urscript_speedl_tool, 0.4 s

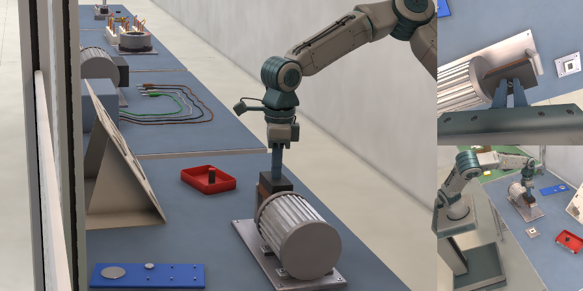R 144 557 1529, 0 100 0, 3 0 100, 10. Base. Camera 1570, 1 31 95, 100 -3 0

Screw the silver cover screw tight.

speedl(in_tool([0.000, 0.000, 0.003, 0.00, 0.00, 0.52]), a=5)
rq_move(255)
set_base([0.000, 0.000, 0.000])
